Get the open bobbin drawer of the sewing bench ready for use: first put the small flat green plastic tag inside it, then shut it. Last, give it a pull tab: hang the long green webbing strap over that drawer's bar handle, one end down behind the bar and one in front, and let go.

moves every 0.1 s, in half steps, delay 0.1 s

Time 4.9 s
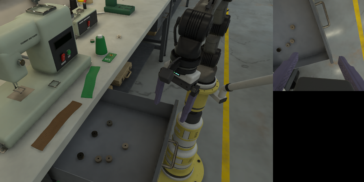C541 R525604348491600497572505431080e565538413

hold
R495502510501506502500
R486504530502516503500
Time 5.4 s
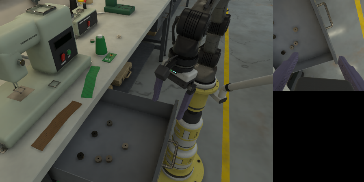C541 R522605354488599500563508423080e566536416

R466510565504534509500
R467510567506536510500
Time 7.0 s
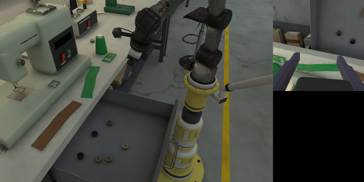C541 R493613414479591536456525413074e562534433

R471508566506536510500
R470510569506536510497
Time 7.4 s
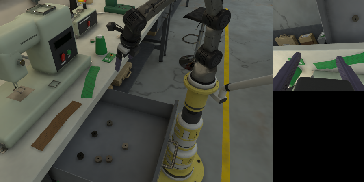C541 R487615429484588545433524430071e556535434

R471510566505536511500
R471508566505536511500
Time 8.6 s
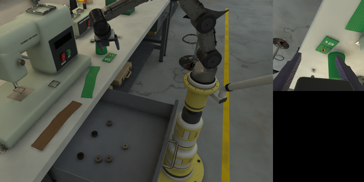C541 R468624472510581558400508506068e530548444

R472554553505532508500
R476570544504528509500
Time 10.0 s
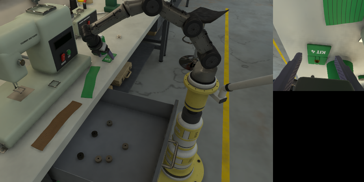C541 R462644485520580557405500532065e515562450

R503510505
R503510505
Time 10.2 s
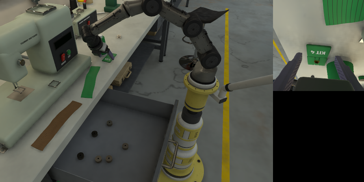C541 R462645485520580557405500532065e515563450

R503508505
R503508505
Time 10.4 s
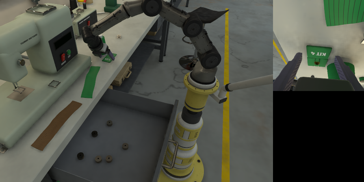C541 R462646486520580557405500532065e515563450

R500510504
R499512503
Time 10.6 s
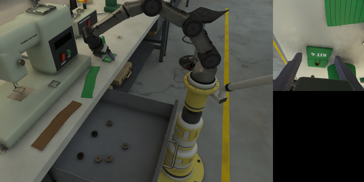C541 R463647486520580557405500532065e515563451

R500510500
R500510500
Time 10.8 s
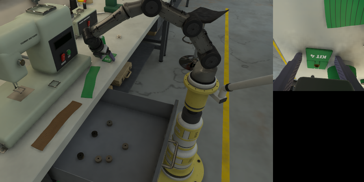C541 R463648487519580557405500532065e515564451

R500514500
R500500500
hold
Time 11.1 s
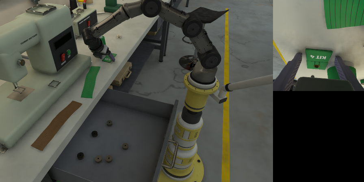C541 R463648487520580557405500532065e514564451

hold
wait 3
R500500500500500500460
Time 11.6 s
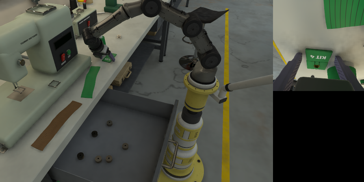C541 R463648487519580557405500532065e515564451

R500500500500500500460
R502500499500502500460
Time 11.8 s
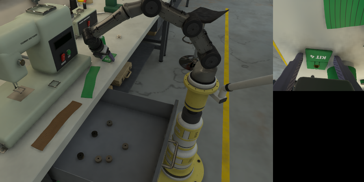C541 R463648487519580557405500532049e515564451

R502500499500500500490
R500500500500500500490
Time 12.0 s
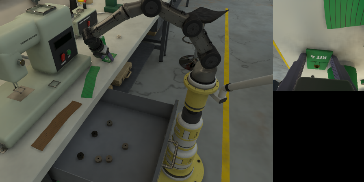C541 R463648487520580557405500533049e515564451

R500500500500500500490
hold
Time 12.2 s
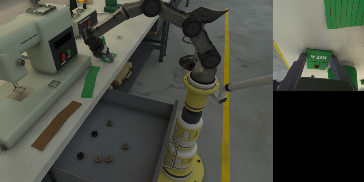C541 R463648486520580557405500533049e515564451

hold
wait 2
R508474495500498500500
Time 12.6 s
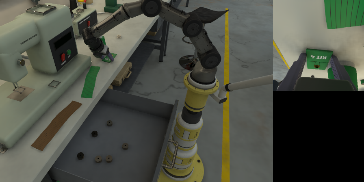C541 R463648487520580557405500533049e515564451

R521452484500496500500
R526456459500486500500
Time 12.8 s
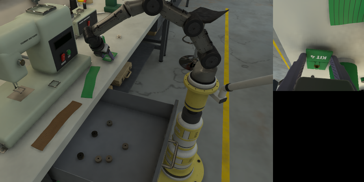C541 R465643485518580557405500531049e518559450

R531474433502476499500
R531486416502470499500
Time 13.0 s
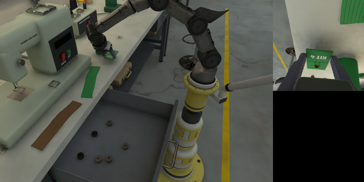C541 R468640478513579559403500522049e523555446

R532496406499466498500
R533502403499464498500
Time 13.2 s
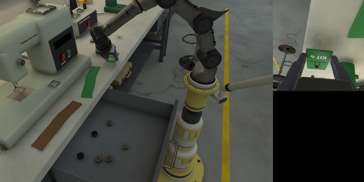C541 R472639467506579561400500509049e529551440

R533502403500464500500
R535504402498466501500
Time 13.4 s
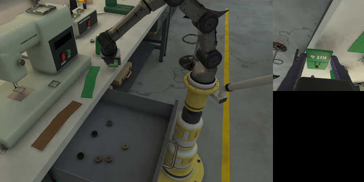C541 R475640457497579561400500495049e535548435

R534508405497466499500
R536516408499464498500
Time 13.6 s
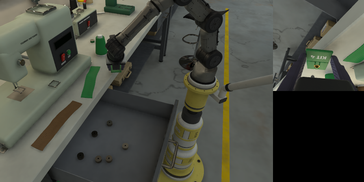C541 R479640446489579560402500482049e540546431

R538524411499464498500
R541534416499464498500
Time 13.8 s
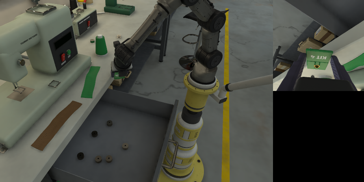C541 R483643436481579558405500468049e544546427

R543542423500464500500
R545554429500464500500
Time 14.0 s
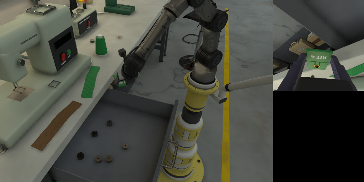C541 R488647427473579555411500455049e547546423

R544564436499464498500
R539572446499464498500
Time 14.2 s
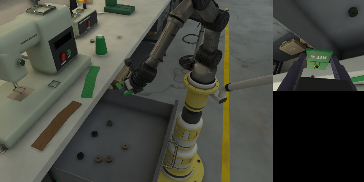C541 R493654420466579551418500443049e549548419

R533578455497464499500
R523588469497464499500
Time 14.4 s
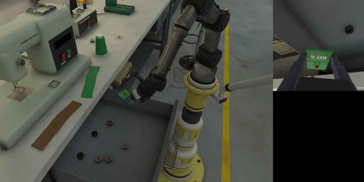C541 R497663415459579545426500432049e550552415

R513594482499464498500
R506592491500468500500
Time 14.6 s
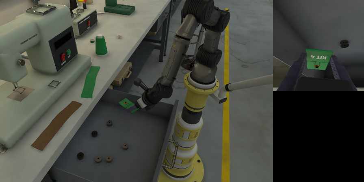C541 R498674413454580539436501423049e549558411

R502584496498472501500
R501564497498480501500
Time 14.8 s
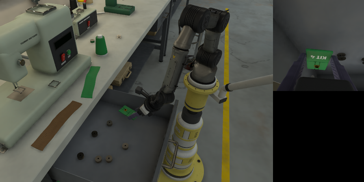C541 R499683412449579534445500417049e547565409

R499544498500488500500
R499534498
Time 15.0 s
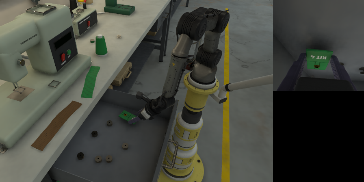C541 R499688412448579531449500414049e546569408

R500530500
R501518502
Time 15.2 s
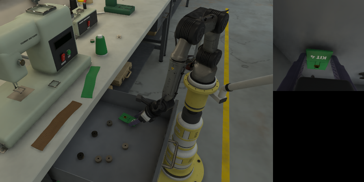C541 R499692412448579531449501414049e545572407

hold
hold
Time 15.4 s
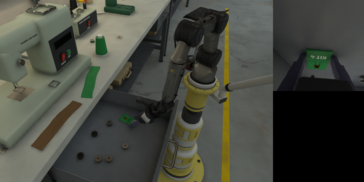C541 R499692412448579531450500414049e545572407

R498500501500500500513
hold
R500500500
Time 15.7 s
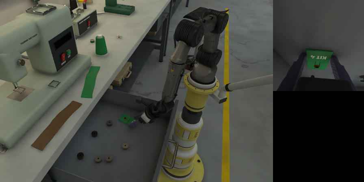C541 R499692413448579531449500414059e545572407

hold
R500496500
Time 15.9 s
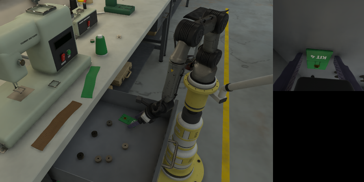C541 R499692412448579531450500414062e545572407

R503470498496502500500
R509442492492506503500
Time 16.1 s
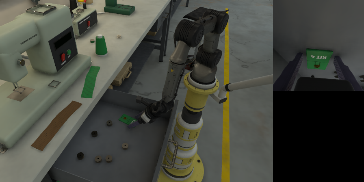C541 R499691412448580531449500414062e546570408

R522424474487512506497
R533420455481516507500
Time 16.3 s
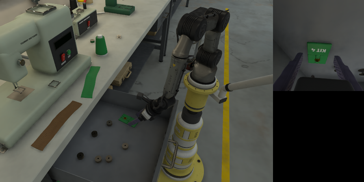C541 R500684411447580529447496415061e551563411

R541430438476520511490
R545442429473524510481
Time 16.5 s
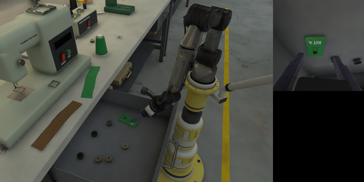C541 R504675405446580526442486420052e557557412

R547446425472524508500
R546448423473524510490
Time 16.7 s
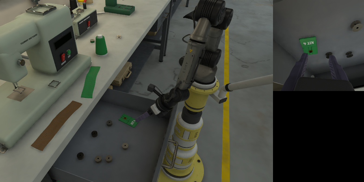C541 R509669397445581522435476428040e563553412

R546450423473522510500
R549452424472522508490
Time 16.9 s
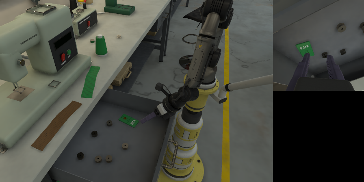C541 R515663388444580519431466437030e568550412

R553458423472522508500
R558468427471524507490
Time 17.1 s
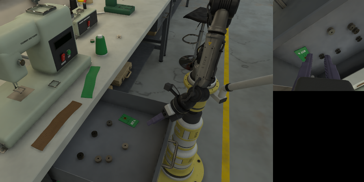C541 R520658380442580515427457447020e572549412

R566480432471524507500
R571494436470522505491
